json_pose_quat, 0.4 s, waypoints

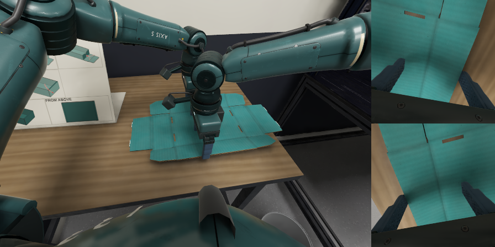R 382 5 833, -2 -1 -100, 95 30 -2, 95. L 547 57 837, 2 0 -100, 95 30 2, 95. Base. Head 8 46. Camera 108 12 1177, 69 10 -71, 14 -99 0
{"right": {"position": [0.382, 0.005, 0.833], "rotation": [0.005, -0.590, -0.808, 0.008], "gripper": 0.095}, "left": {"position": [0.547, 0.057, 0.837], "rotation": [0.008, 0.590, 0.807, 0.007], "gripper": 0.095}, "base": [0.000, 0.000, 0.000], "head": [0.145, 0.797]}

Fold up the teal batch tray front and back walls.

{"right": {"position": [0.395, 0.009, 0.853], "rotation": [-0.022, -0.593, -0.804, -0.033], "gripper": 0.090}, "left": {"position": [0.535, 0.051, 0.850], "rotation": [-0.026, 0.595, 0.802, -0.034], "gripper": 0.090}}
